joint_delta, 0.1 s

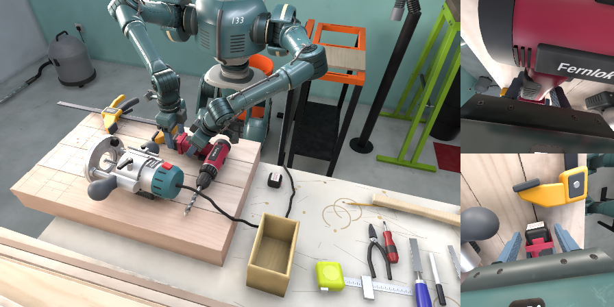R joints 117 5 -131 75 -50 64 143, 517 -29 135, 0 2 -100, -100 3 0, 67. L joints 99 26 -112 79 129 -56 -58, 525 36 113, -6 -50 -87, 99 -11 -1, 48. Torso joints 396. Camera 1179 375 803, -68 -22 -70, -30 95 -1

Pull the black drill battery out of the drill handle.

R477493491497488479503500 L501500499502496503500491
